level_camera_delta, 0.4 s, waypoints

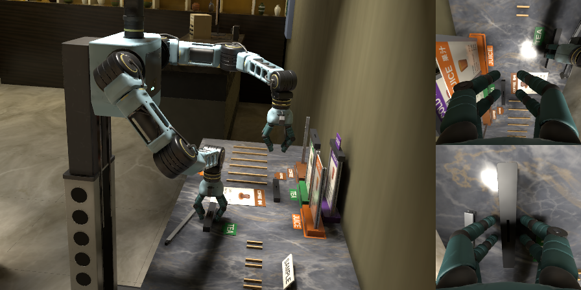R 13 763 1410, 0 100 0, 99 0 -12, 38, tips 18 -27 131, 19 27 131, -19 27 131, -19 -27 131. L 225 503 1423, 1 100 0, -100 1 8, 25, tips 19 21 131, 19 -21 131, -19 -21 131, -19 20 131. Base. Camera 782, 2 34 94, 100 -5 0

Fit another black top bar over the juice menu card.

R500500500500500500476t500512500i500488500m500486500r500512500 L500500500500500500501i500500500m500500500r500500500 B500500500
